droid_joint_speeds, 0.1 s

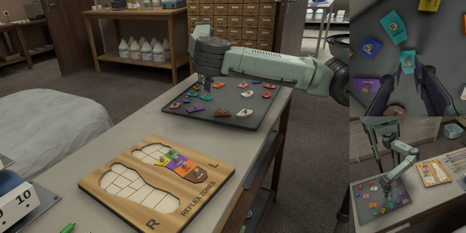R joints -23 102 90 94 78 89 -38, 714 -222 56, 0 0 -100, -54 -84 0, 24. Torso joints 570. Base. Camera 313 778 503, 43 -77 -47, -89 -46 -7

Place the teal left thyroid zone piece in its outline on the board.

[0.00, -0.02, 0.02, 0.01, 0.02, -0.02, 0.00, 0.80, 0.000, 0.000, 0.000, 0.00]
